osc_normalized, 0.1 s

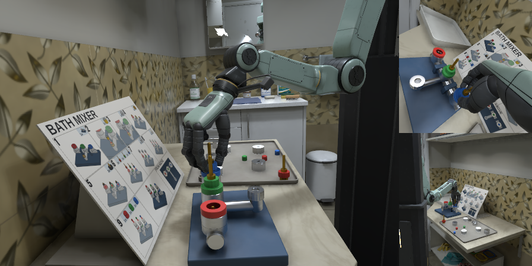R 611 -244 118, 0 1 -100, 95 -31 0, 24, tips 20 34 148, 31 77 150, 8 77 150, -14 52 67. Base. Camera 1104 140 337, -75 -62 -23, -63 78 -7

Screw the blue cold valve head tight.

[0.001, 0.002, 0.003, -0.005, 0.011, -0.189, 0.85, -0.001, 0.011, -0.001, 0.000, 0.000, 0.000, 0.000, -0.010, -0.001, 0.000, 0.000, 0.000, 0.000, 0.000, 0.000]
